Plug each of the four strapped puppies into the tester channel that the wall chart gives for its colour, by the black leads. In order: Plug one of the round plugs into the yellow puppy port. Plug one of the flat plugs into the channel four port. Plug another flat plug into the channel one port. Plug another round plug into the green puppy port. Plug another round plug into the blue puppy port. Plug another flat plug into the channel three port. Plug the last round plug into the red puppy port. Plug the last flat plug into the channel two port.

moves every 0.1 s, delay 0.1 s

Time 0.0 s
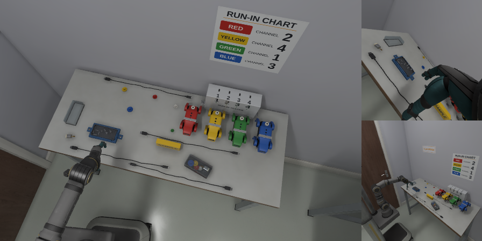C567 R412765317500600500510500599081t513490603i518589604m503589605e389719216

hold
Rm500499500
Ri498500500m500484499
Ri496500500m500463488
Ri496500500m501452468
Ri497500500m502462463
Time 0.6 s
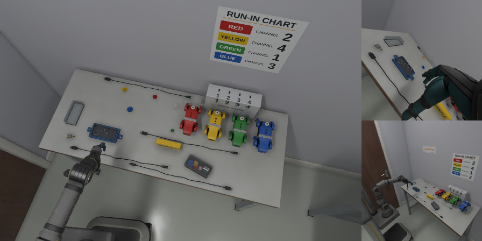C567 R412765317500600500510500599069t513490603i515589604m504555595e389719216

Rm502482471
hold
Rm500498494
Rm500500496
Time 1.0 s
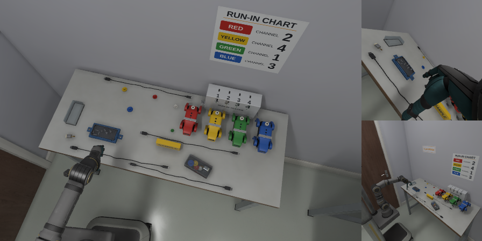C567 R412765317500600500510500599061t513490603i513589604m505537566e389719216

R501498500
R501495500e500495500
R500489501e500488500
R500482501e500481500
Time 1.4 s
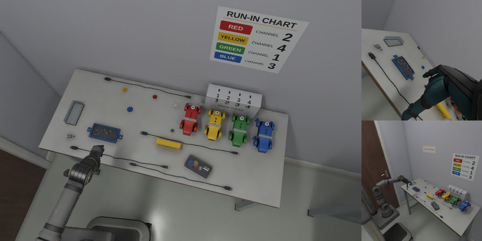C567 R412764317500600500510500599061t513489603i513589604m505537563e389719216

R500476501e500476500
R501470500e500474500
R501467500e500473500
R501469500e500473500
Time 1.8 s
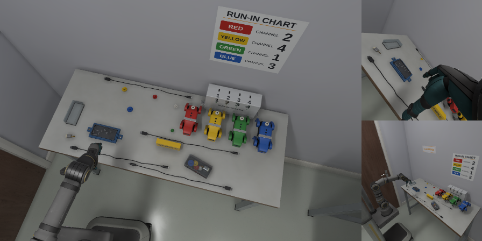C567 R412755317500600500510500599061t513489603i513589604m505537563e389712216

R500471501e500473500
R500473501e500473500
R500472501e500473500
R501473501e500473500
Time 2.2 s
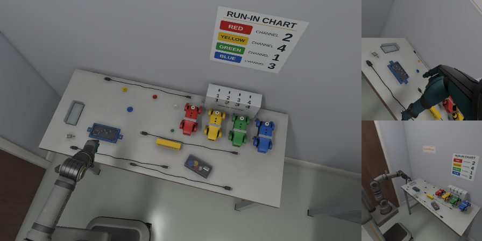C567 R412745317500600500510500599061t513489603i513589604m505537563e389701216

R501473500e500473500
R501474500e500473500
R500473500e500473500
R500473501e500473500
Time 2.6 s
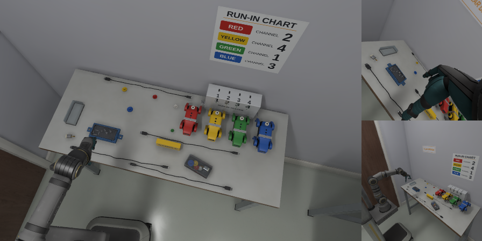C567 R412737317500600500510500599061t513489603i513589604m505537563e389694216

R500474501e500473500
R501474501e500473500
R501473501e500473500
R501473500e500473500
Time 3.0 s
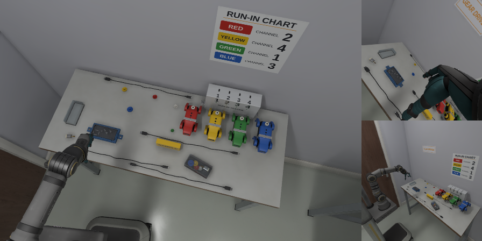C567 R412727317500600500510500599061t513489603i513589604m505537563e389683216

R501472500e500473500
R500473500e500473500
R500473501e500473500
R500475501e500473500
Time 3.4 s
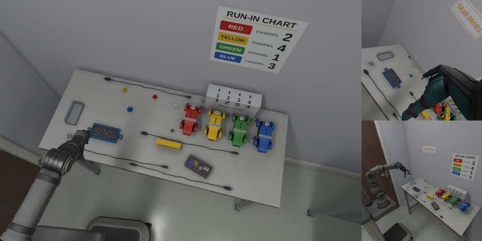C567 R412719317500600500510500599061t513489603i513589604m505537563e389676216

R501479501e500473500
R501485501e500478500
R501491501
hold
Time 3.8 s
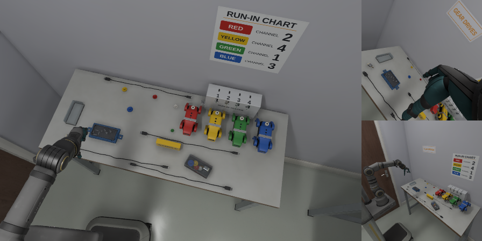C567 R412712317500600500510500599061t513489603i513589604m505537563e389667216

hold
hold
B501498500
B504493500
B509485500
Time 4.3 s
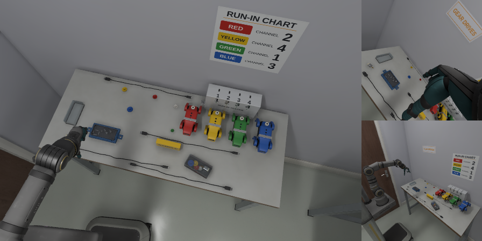C567 R412712317500600500510500599061t513489603i513589604m505537563e390666217

B514476500
B518468500
B522461500
B526454500
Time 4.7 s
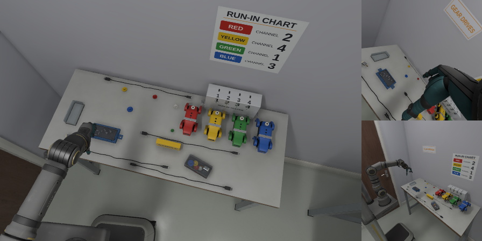C567 R424712322500600500510500599061t513489603i513589604m505537563e404666222

B530448500
B532443499
B534440499
R501500500 B535438500
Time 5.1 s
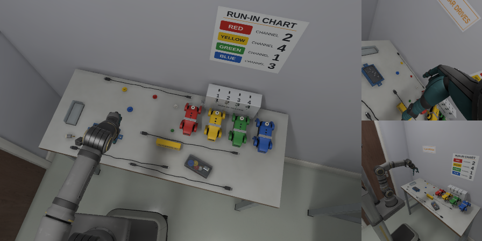C567 R444712331500600500510500599061t513489603i513589604m505537563e421666230

B536438500
B535438500
B534440500
B532443500
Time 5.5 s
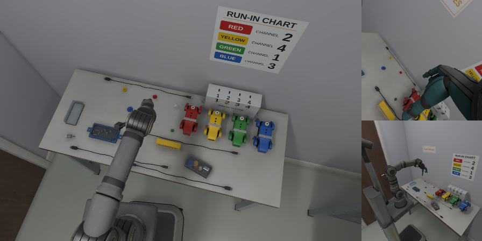C567 R472712343500600500510500599061t513489603i513589604m505537563e448666242

B530447500
B527452500
B524459500
B520466500
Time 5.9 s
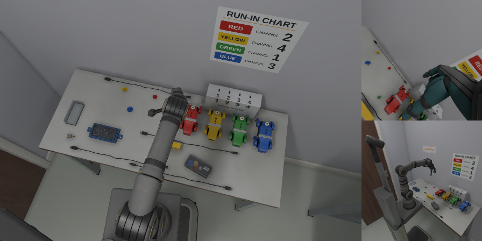C567 R496712353500600500510500599061t513489603i513589604m505537563e472666252

B515474500
B510483500
B505491499
hold
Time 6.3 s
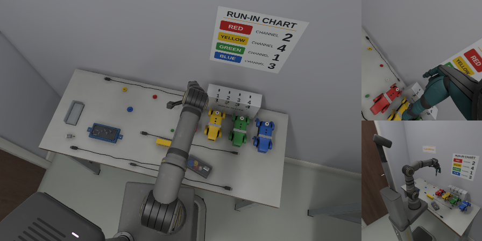C567 R508712359500600500510500599061t513489603i513589604m505537563e484666258

hold
hold
hold
hold
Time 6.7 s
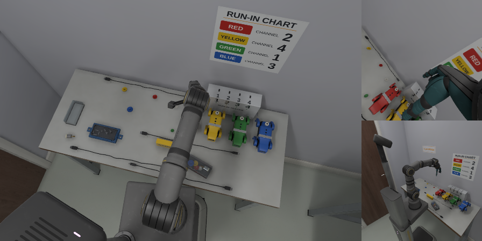C567 R508712359500600500511500599061t513489603i513589604m505537563e485666258

R503500492501499497500t500504501i499497501
R506500481503499493500t500508501i499492500
R512500468504498488500t500511497i500489497
R517500460505497485500t500507498i500494498
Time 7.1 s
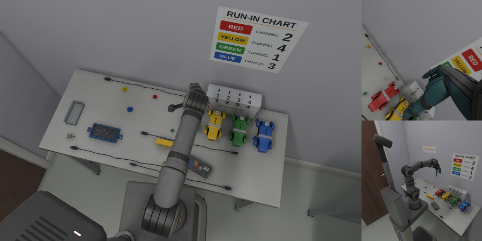C567 R509712355504600502510498600053t513495604i512583605m505537563e485666255

R525501459504498481500t500505495i500496495
R533501462504498479500t500508501i500493501m500500499
R543501472503500477500t500500499i500499498
R551502483503501477500t498500498i500501498
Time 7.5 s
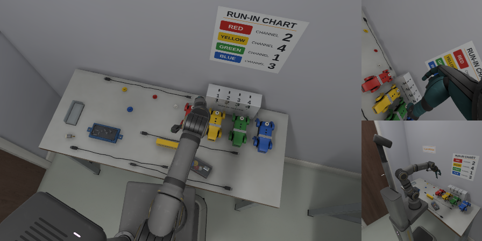C567 R520712341529595508505490599039t513504602i513574602m505537562e480670238

R558502494504502477500
R562503500505503477500t500499498
R563503501507503477500
R562503499508503477500
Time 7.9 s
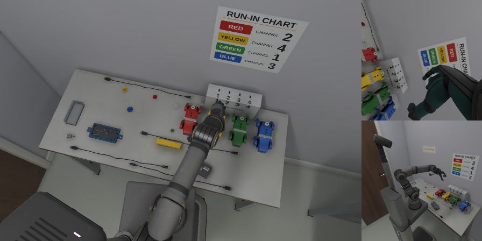C567 R540713339552584512505483598042t512502599i513577599m505537562e479670240

R560504494508503477500
R558506490508504478500
R553513488507504482500
R548522489507504486500
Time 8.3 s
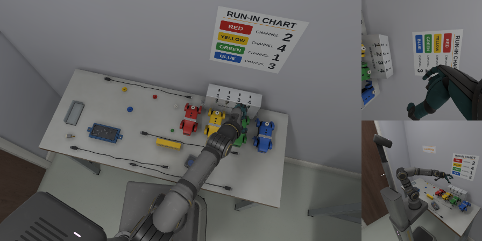C567 R560714336572568516503474597043t513502599i513577599m505537562e479668245

R540535493505504493500
R533546496502503498500
R525556497498501503500
R518562495494499506500
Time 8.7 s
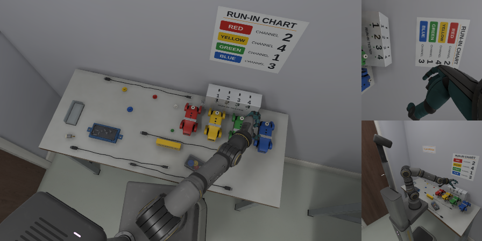C567 R571725334576563516505470595043t513502599i513577599m505537562e483667252

R511565491490496508500
R506566488487494509500
R501566484485491510500
R496565481484488510500
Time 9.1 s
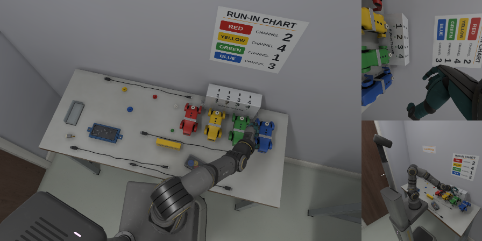C567 R575749330568572511501483599043t513502599i513577599m505537562e493667268

R490564479485486511500
R484561478487485511500
R479556480490485512500
R476549482493486511500
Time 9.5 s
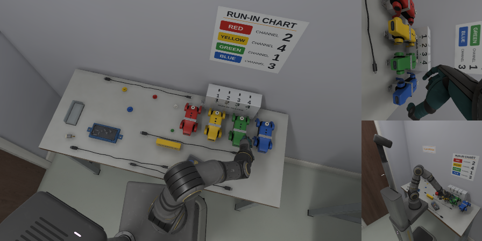C567 R571768324559580510488497599043t513502599i513577599m505537562e499670276

R478538485496489509500
R482528489497492507500
R489516494
R494508497
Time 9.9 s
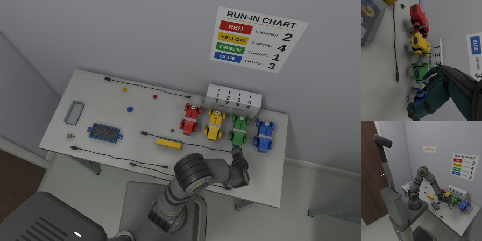C567 R563780320549586512476500597043t513502599i513577599m505537562e505673282

hold
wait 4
R501499501
R501499502
hold
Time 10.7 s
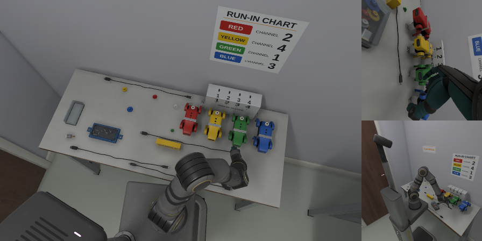C567 R563781319548587512475500597043t513502599i513577599m505537562e506674283

hold
hold
hold
R500508500
R500518500500499500500
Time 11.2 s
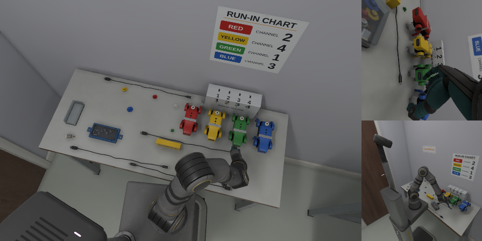C567 R563782319548587512475500597043t513502599i513577599m505537562e507674283

R499529500
R499535500
R499534500
R499528499
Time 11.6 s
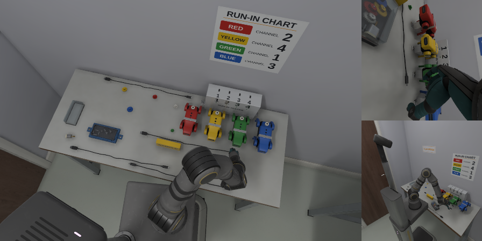C567 R562790319548587513474500597043t513502599i513577599m505537562e511679288

R499518500
hold
hold
hold
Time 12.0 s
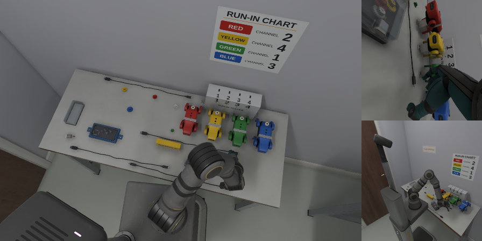C567 R562796319548587513474500597043t513502599i513577599m505537562e515684292

hold
R501505504500501500500
R502511508500502500500
R502518512500502500500
R502520515500502500500
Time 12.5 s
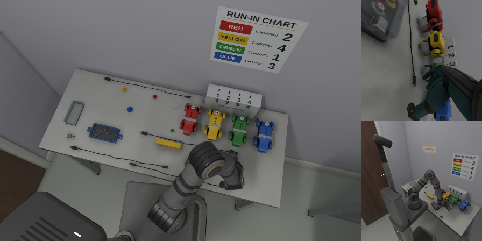C567 R563799321548587512476500597043t513502599i513577599m505537562e516685294

R503517516500502500500
R503512515
R503509513
R503508510
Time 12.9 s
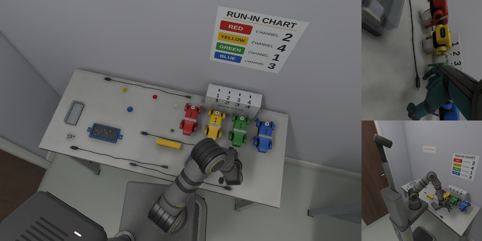C567 R564804326548587511478500597043t513502599i513577599m505537562e518690298

R502508507
R501508504
R499505499
R498503494
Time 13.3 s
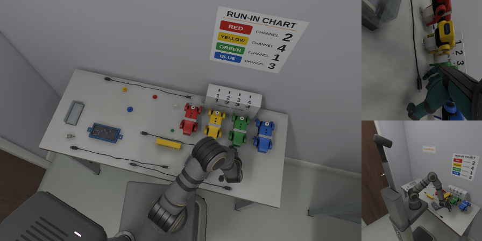C567 R564807328548587511478500597043t513502599i513577599m505537562e519693300

R497501489
R497500486
R497499485
R496499485
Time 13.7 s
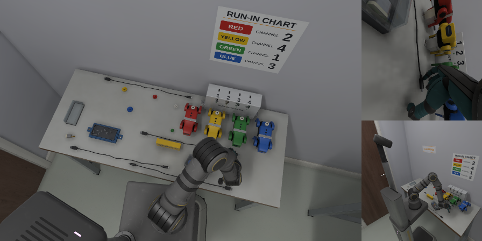C567 R563807324548587511478500597043t513502599i513577599m505537562e520693300

R496500484
R496500484
R497500484
R497498486t500502497i500497497
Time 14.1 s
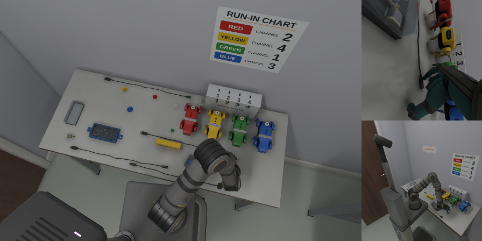C567 R562807319548587511478500597043t513502599i513577599m505537562e520692298

R497495489t500507492i500491492
R498491493500501500500t501512492i501488493
R500490498501506501500t501511494i501489495
R501491502501511501500t501510497i501490498
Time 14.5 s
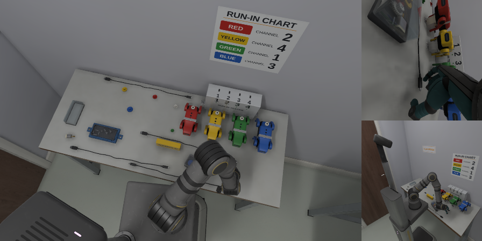C567 R561805315548587511478500598029t513510592i513567592m505537562e521691297

R502494506502516502500t500505499i500494500
R502496508502519503500i500495500
R503498508503522504500t500501500i500497500
R503498509503522503500
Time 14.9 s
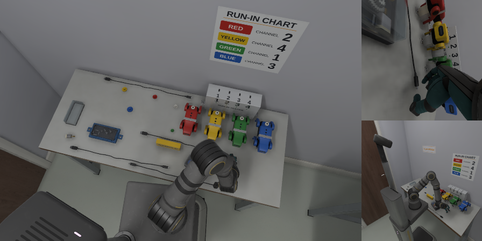C567 R562803317548588504496497600018t513517591i514559592m505537562e518688296

R504498509503523503500t500502500i500499500
R504498509503522503500t500501499i500498499
R503498508503520503500t500506498i501494498m500500499
R502499506502516502500t500501500i500499500m500500501
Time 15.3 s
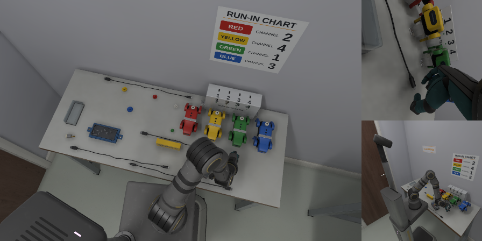C567 R563803319543590495525494597015t514519590i514556591m505537562e514687298

R501499504501510501500t501505499i501496499m500500499
Rt500500501i499503501m500500501
hold
Rt500499501
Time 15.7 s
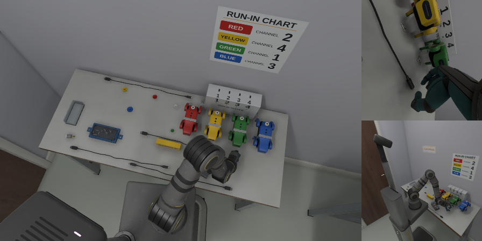C567 R563803320542590492533493594011t514522590i515555591m505537562e512687299

hold
Ri500501500
R499503502
R498509504499502498500
R497514507499503498500
R497518507499503497500
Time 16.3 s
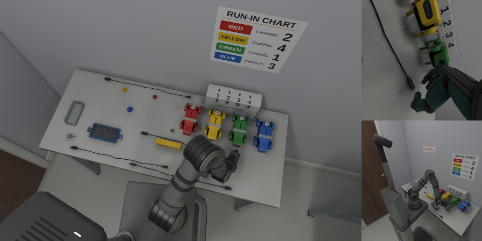C567 R563804321542590492533493594013t514521591i514558591m505537562e512688300

R497517506
R498514503
R499509502500501499500t501505500i501495500
R500505501
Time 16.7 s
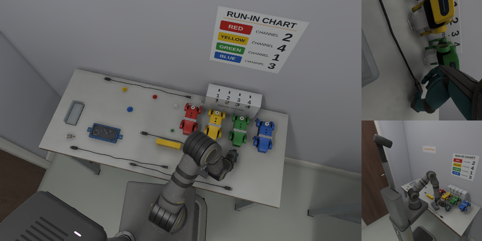C567 R562809323544589490536493593013t514521591i514558591m505537562e512694306

R500503501
R500503501i500495500
Ri500495500
Ri500495500
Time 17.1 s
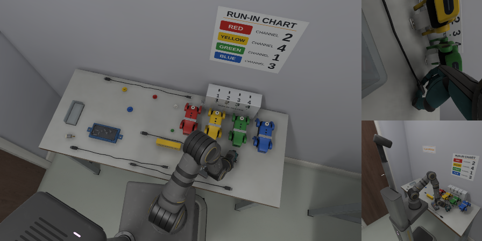C567 R562810323545589489536493593006t513526590i515552592m505537562e512694306

Rt501502500i500495500
Rt501503500i500495500
Rt501499500i500499500
Rt501501499i500498498m500500499
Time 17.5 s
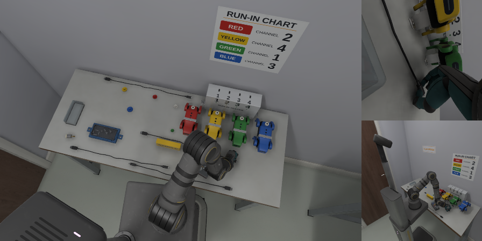C567 R562810323545589490536492593003t514527590i515548592m505537562e512694306

R500502499t501504498i501496497m500500497
R500500499t501506498i501494497
R500497500i501495498m500500497
R500492500i501494498m500500497
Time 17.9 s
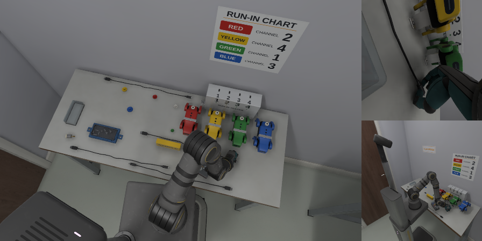C567 R562810323545589490536493593002t514527589i516548591m505537560e512694306

R500485500t501504499i501496499
R500478500t501502500i500497500m500500497
R500473500i500498499
R500472500m500500498
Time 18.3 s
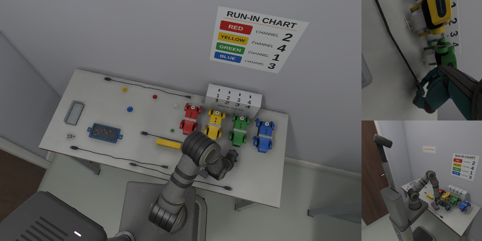C567 R562805323545589489536493593002t514527590i515547592m505537557e510689303

R500477500
R500486500t501504499i501496499
hold
hold
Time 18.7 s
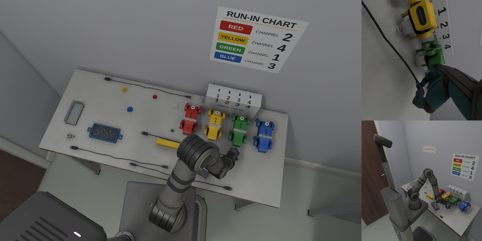C567 R562799323545589489536493593003t514527590i515547592m505537555e508684299

hold
hold
hold
R495494502500500501500t500506498i501495497
R489487503500500503500t500508497i501493496m500501499
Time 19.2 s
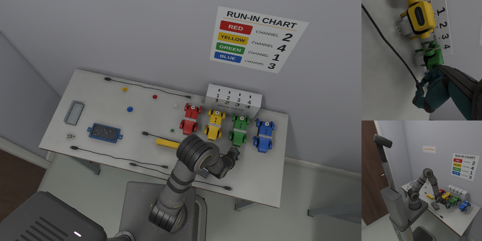C567 R562798323545589489536493593002t515527591i516547592m505537555e507684299

R482479505501499505500m500501498
R478473506503499509500t501508496i501492495
R473467507504498513500
R470463508505498516500t501509496i501491495
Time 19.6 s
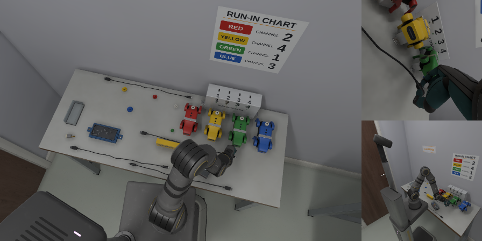C567 R556791324539592492536493593002t514528591i516547592m505538553e504678293

R469462508505497519500t502510495i502490494
R470462507505497520500t502512494i503488493
R474464506505498519500t502514493i503487492
R477466506505498518500t502515492i503486491
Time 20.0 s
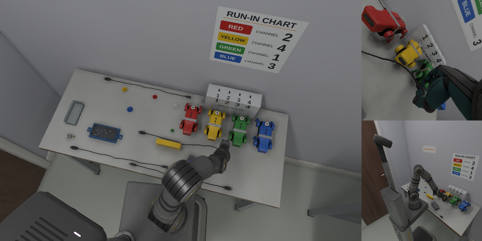C567 R544778328516599500534494594002t514528591i515547592m505538553e496668273

R477468506505498518500t502516491i504485490m500500499
R474467508505498520500i503485490
R471466509505498522500
R468466511505498524500
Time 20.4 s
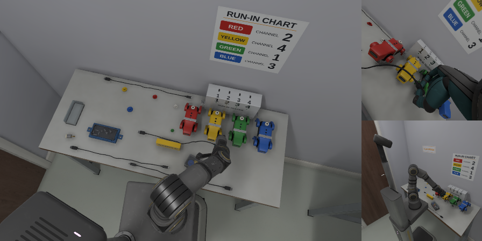C567 R536768330499600506533494594001t514528590i516546592m506538552e491667266

R467467513505497524500
R467468517506497524500
R466469519506497524500
R466470521507497524500
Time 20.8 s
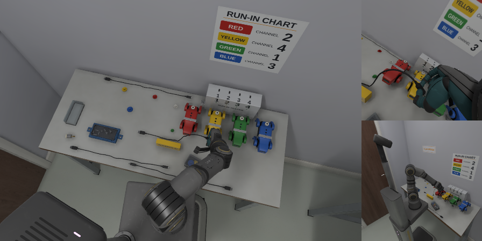C567 R523756336470594513531497595001t514528590i516546592m506538552e486666262

R466470522507497524500
R468471524507497524500
R471474526507497524500
R476478529507497524500
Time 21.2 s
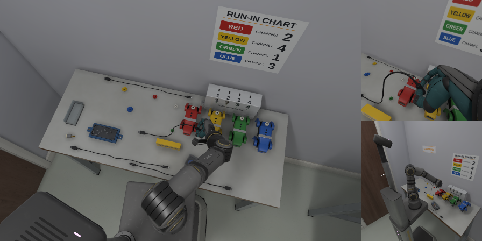C567 R512746344446582519529497596001t514528590i516546592m506538552e487666263

R483484533507497524500
R492490537507497523500
R501497541507498523500
R510506543507498522500
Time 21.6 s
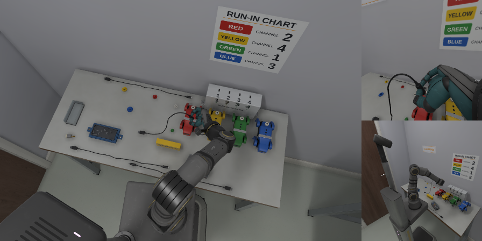C567 R507741354428566522527497596001t514528590i516546592m506538552e492667269

R517514543506498520500
R524523538505499516500
R529530533504499512500
R535537526503500508500
